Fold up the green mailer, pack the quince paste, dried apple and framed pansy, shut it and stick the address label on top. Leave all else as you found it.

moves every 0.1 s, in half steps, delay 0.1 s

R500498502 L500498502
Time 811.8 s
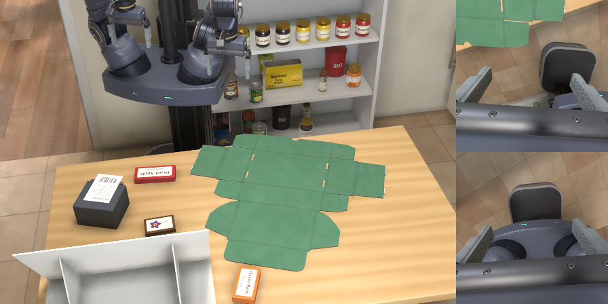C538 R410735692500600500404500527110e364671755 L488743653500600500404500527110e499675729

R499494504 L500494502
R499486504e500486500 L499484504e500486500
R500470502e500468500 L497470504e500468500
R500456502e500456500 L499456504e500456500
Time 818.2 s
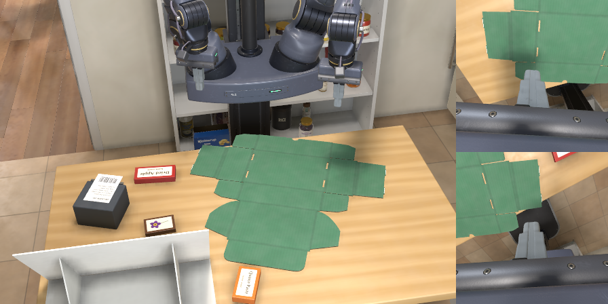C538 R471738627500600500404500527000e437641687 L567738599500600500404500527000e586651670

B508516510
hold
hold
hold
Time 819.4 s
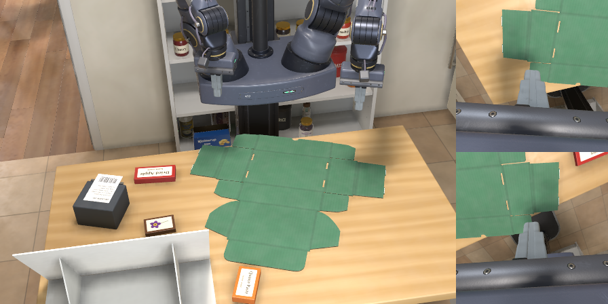C538 R480742621500600500403500524000e448641680 L578742596500600500403500524000e596652668

R484592452 L497592451
R482596452 L497594451
R482596452 L495596448
R482596452 L497598449
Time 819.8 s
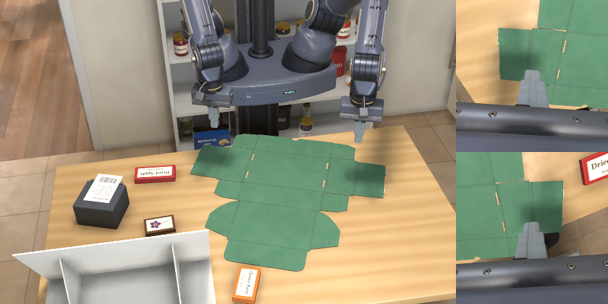C538 R477763610500600500403500524000e459644661 L577763585500600500403500524000e594662652

R482596452 L497596451
R484594452 L497592451
R485592457 L496592453
R488586463 L497588461
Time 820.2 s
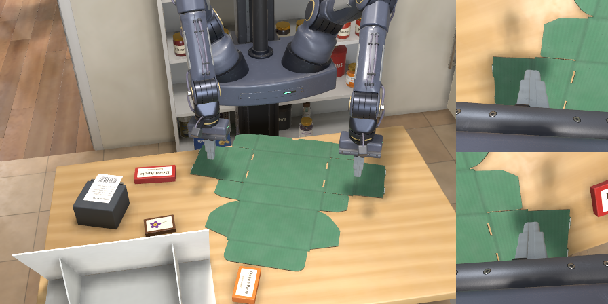C538 R473784599500600500403500524000e464655641 L577784574500600501403500524000e591677638

R490576474 L499576473
R496558487 L500556488
R498544498 L500544498
R500532502 L500532502
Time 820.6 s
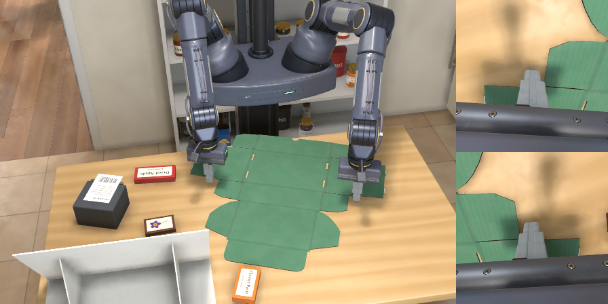C538 R472799594500600500403500524000e465668628 L576799568500600500403500524000e589691630

R500520502 L500522502
R500508502 L500510502
hold
hold
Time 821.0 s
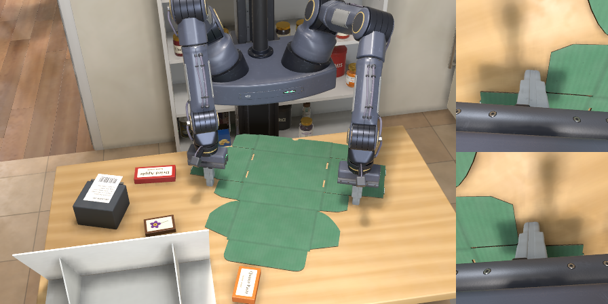C538 R471802594500600500403500524000e465671625 L576802569500600500403500524000e589694629

R506504501 L491506503
R513500498 L485502505
R519500497500500500500 L474500508
R516500499 L470498509
L476486510
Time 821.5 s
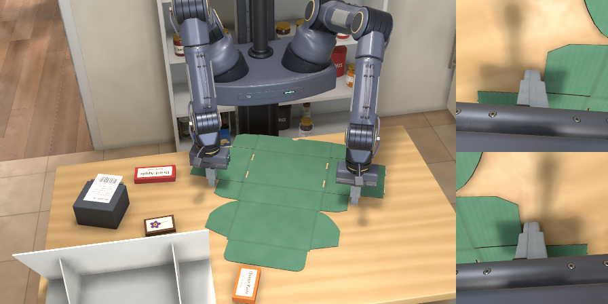C538 R473802594500600500403500524000e467672625 L575802569501600500403501523000e588694629

L489472506
L485462505
L481458507
L472456507
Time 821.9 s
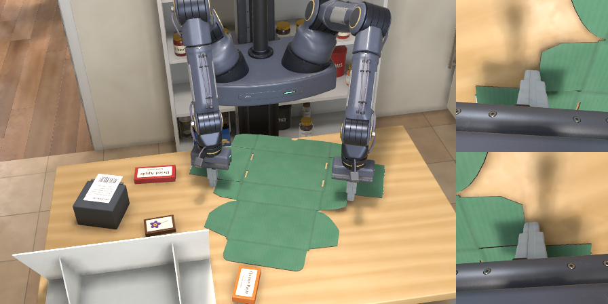C538 R474802594500600500403500524000e468671625 L572798570501600500403501523000e586690630

L468458511
L459460511
L451464514
L442474516
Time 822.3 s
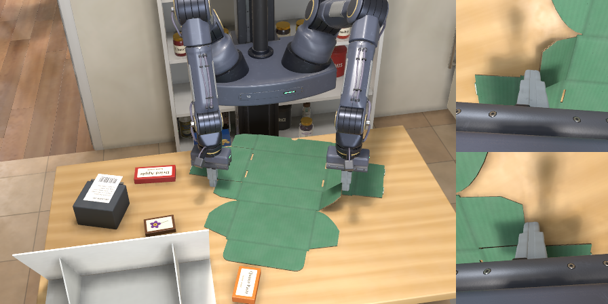C538 R474802594500600500403500524000e468671625 L567789571501600500403501523000e584684632

L434488519501502504500e482494501
L436506517502500511500
L442520516505500519500
L444530517506500525500
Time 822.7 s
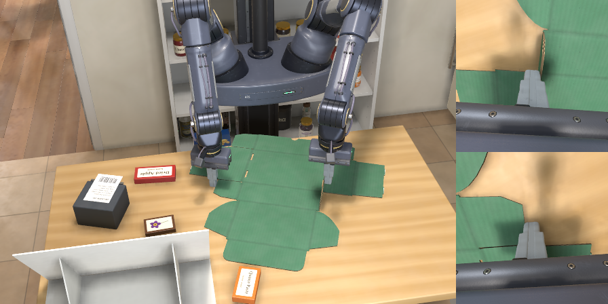C538 R474802594500600500403500524000e468672625 L555786574498600500403498524000e580681633

L451534514505500527500
L459540513506500523500
L470544511503500515500
L478542508501500508500
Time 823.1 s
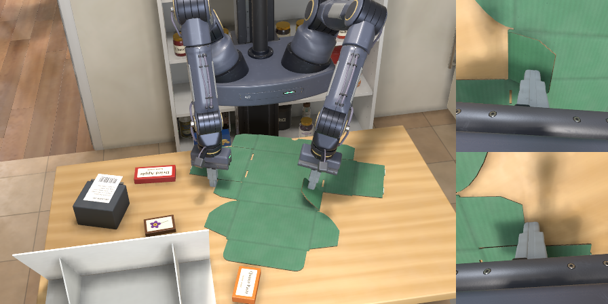C538 R474802594500600500403500524000e468672625 L544793577480598505405479523000e584689630

L487536504
L496526501
L498524502500500500500
R506500501 L498526502
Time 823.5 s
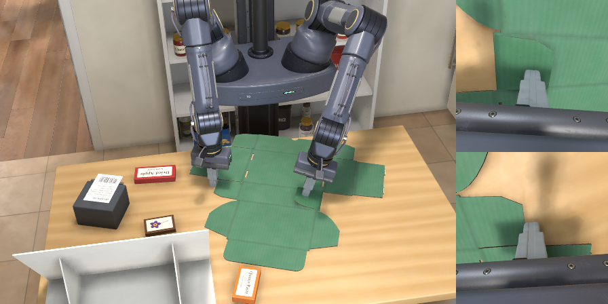C538 R474802594500600500403500524000e468672625 L541800577477597505406476523000e584693628

R508498501
R510486500
R512470500
R516458499
